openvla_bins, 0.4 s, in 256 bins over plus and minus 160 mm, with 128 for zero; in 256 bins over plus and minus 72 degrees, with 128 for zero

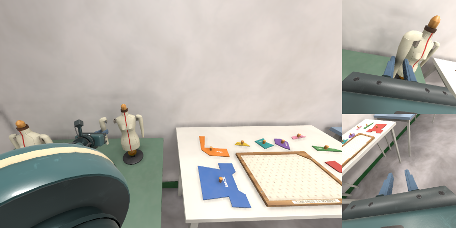R 540 481 2, 60 24 76, 68 35 -65, 32. L -344 92 682, 4 -20 98, 100 0 -4, 22. Base. Head 43 29. Camera 1426, 0 -87 -49

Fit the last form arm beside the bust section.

128 128 128 128 128 128 73 109 113 147 128 129 128 21 128 128 128 128 128
